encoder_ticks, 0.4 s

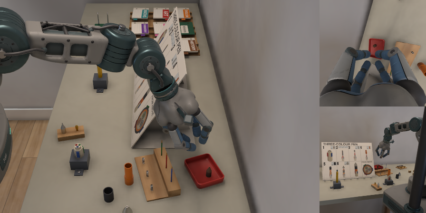R joints 74 -82 32 82 10 41 -146, 661 -127 145, 43 -7 -90, -74 54 -40, 25, tips 0 -22 157, 22 0 158, 0 23 158, -22 0 157. Torso joints 549. Camera 432 -806 798, 16 77 -61, 98 -20 1
2893,1110,2415,2977,2160,2513,386,25,0,-22,157,22,0,158,0,23,158,-22,0,157,549

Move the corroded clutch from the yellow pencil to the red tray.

3111,854,2252,3215,2138,2353,420,26,0,-21,157,22,0,157,0,23,158,-22,0,157,549
